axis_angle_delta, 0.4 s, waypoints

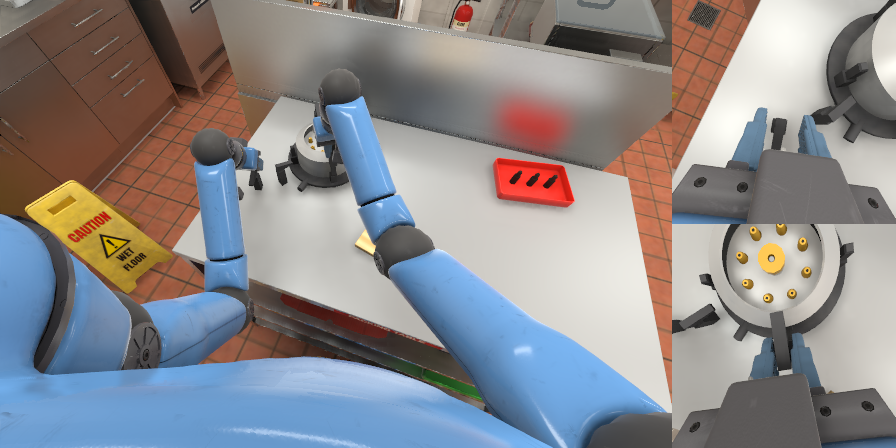R 641 136 1047, 27 12 -96, 44 -90 0, 19. L 586 350 1003, 56 7 -82, 11 -99 0, 38. Base. Camera 96 14 1606, 50 11 -86, 21 -98 0

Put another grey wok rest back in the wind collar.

right position: 0.0 0.0 0.0; gripper: 1.0
left position: -0.3 0.2 -0.1; rotation: -0.37 0.75 -0.55 0.2
base: 0.0 0.0 0.0
